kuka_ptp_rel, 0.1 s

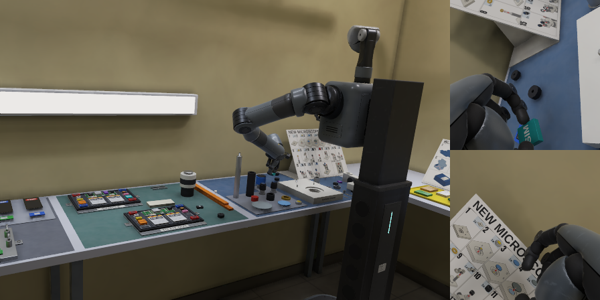R joints 18 43 12 113 49 -95 3, 561 -386 324, 0 0 -100, 98 22 0, 16, tips 17 24 108, 26 69 109, 6 44 75, -13 40 67. L joints 54 47 -91 104 16 -36 48, 524 8 63, 19 8 -98, -58 81 -4, 10, tips 17 -27 108, 25 -63 109, 6 -45 64, -13 -42 57. Torso joints 699. Base. Camera -945 1304 588, 81 -55 -21, -54 -84 8

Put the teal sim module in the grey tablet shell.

R: PTP_REL {A1 -0.03, A2 -0.02, A3 -0.03, A4 -0.05, A5 -0.03, A6 0.07, A7 -0.04}
L: PTP_REL {A1 -0.20, A2 3.75, A3 -0.34, A4 4.77, A5 -0.95, A6 -0.39, A7 -0.48}
L: GRIP(0.0)
